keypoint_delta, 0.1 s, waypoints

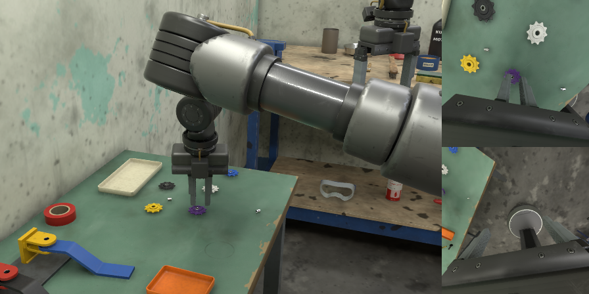R 320 257 918, 0 100 0, 90 0 44, 110. L -36 491 891, 0 99 11, 100 0 1, 18. Camera 523, 0 39 92, 100 -1 0

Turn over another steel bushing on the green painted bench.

R500500500 L516493484511495521512495537
